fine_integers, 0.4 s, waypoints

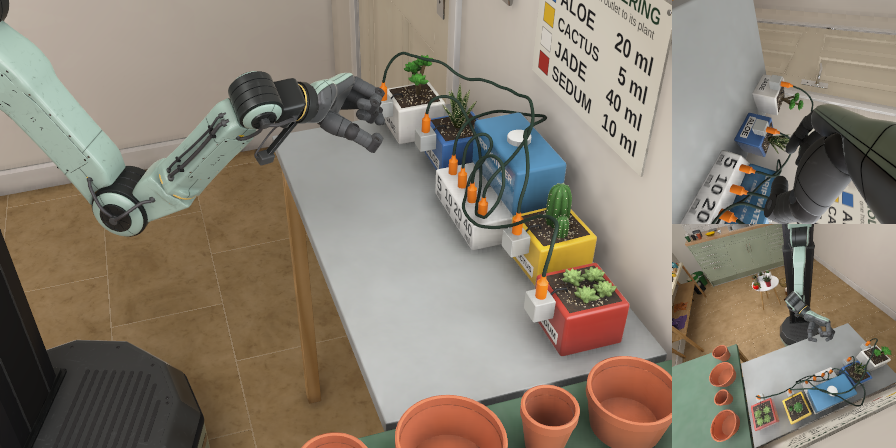R 731 56 165, 86 1 -50, 0 100 2, 23, tips 22 27 129, 22 86 131, 8 52 90, -13 48 80. Camera 792 -1160 907, -10 79 -61, 99 9 -5
73060,5577,16548,114,20998,196,2329,2208,2674,12872,2218,8624,13068,771,5201,8965,-1335,4836,7971

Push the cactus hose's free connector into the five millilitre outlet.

done
